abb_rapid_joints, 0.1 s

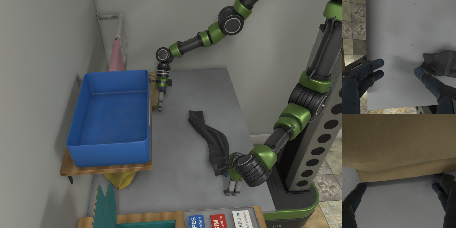R joints 1 29 39 44 -65 75, 630 -160 20, 10 -2 -99, -12 -99 1, 120, tips 0 -69 145, 12 69 146, -12 68 147. L joints 45 3 85 41 -115 51, 394 400 85, 14 -14 -98, 0 -99 14, 54, tips 0 36 146, 12 -35 147, -12 -35 146. Torso joints 717. Base. Camera 600 996 1001, -1 -73 -68, -100 4 -3
T_ROB_R: MoveAbsJ [0.6,29.1,38.5,43.8,-64.7,75.3], vmax, fine, tool0;
T_ROB_R: g_MoveTo 120.4;
T_ROB_R: Set_thumb [0.0,-69.1,145.4];
T_ROB_R: Set_index [11.5,69.1,146.3];
T_ROB_R: Set_middle [-11.5,67.6,146.5];
T_ROB_L: MoveAbsJ [44.8,2.7,85.1,41.3,-114.9,51.2], vmax, fine, tool0;
T_ROB_L: g_MoveTo 54.3;
T_ROB_L: Set_thumb [0.0,36.4,145.8];
T_ROB_L: Set_index [11.5,-34.9,146.5];
T_ROB_L: Set_middle [-11.5,-35.1,146.4];
Set_torso [716.7];
Set_base [0.0,0.0,0.0];

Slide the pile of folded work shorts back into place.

T_ROB_R: MoveAbsJ [0.4,26.5,43.0,43.3,-66.0,76.8], vmax, fine, tool0;
T_ROB_R: g_MoveTo 121.0;
T_ROB_R: Set_thumb [0.0,-69.0,145.5];
T_ROB_R: Set_index [11.5,69.7,146.1];
T_ROB_R: Set_middle [-11.5,67.9,147.0];
T_ROB_L: MoveAbsJ [43.2,1.7,86.7,39.6,-113.5,52.3], vmax, fine, tool0;
T_ROB_L: g_MoveTo 55.1;
T_ROB_L: Set_index [11.5,-34.7,146.6];
T_ROB_L: Set_middle [-11.5,-35.6,146.4];
Set_base [0.0,-0.1,0.0];
